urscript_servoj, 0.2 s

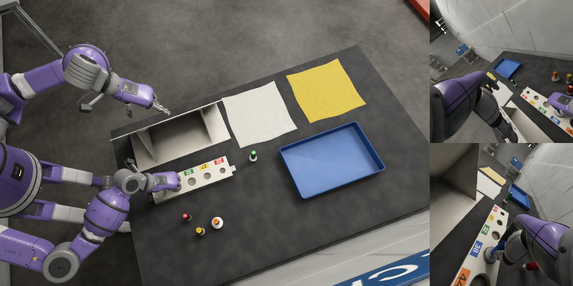R joints 79 24 -69 90 -146 71 -131, 577 -23 81, 1 -1 -100, 97 22 0, 5, tips 16 33 124, 17 61 125, 7 45 63, -10 43 55. L joints 105 28 -48 94 53 -107 46, 569 121 384, 0 0 -100, -100 0 0, 72, tips 15 12 123, 15 -105 124, 6 -44 74, -10 -41 66. Torso joints 476. Base. Camera 838 -273 1092, -9 38 -92, 100 0 -10
servoj([1.3810, 0.4147, -1.2125, 1.5624, -2.5562, 1.2339, -2.2779]) # right
rq_move(241) # right
set_thumb([0.016, 0.033, 0.124]) # right
set_index([0.017, 0.061, 0.125]) # right
set_middle([0.007, 0.045, 0.063]) # right
set_ring([-0.010, 0.043, 0.055]) # right
servoj([1.8291, 0.4913, -0.8390, 1.6320, 0.9221, -1.8634, 0.7980]) # left
rq_move(64) # left
set_thumb([0.015, 0.012, 0.123]) # left
set_index([0.015, -0.105, 0.124]) # left
set_middle([0.006, -0.044, 0.074]) # left
set_ring([-0.010, -0.041, 0.066]) # left
set_torso([0.476])
set_base([0.000, 0.000, 0.0000])

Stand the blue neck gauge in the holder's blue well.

servoj([1.3749, 0.4140, -1.2161, 1.5560, -2.5627, 1.2235, -2.2760]) # right
rq_move(255) # right
set_thumb([0.019, 0.060, 0.113]) # right
set_index([0.021, 0.035, 0.113]) # right
set_index([0.015, -0.106, 0.124]) # left
set_ring([-0.009, -0.040, 0.067]) # left
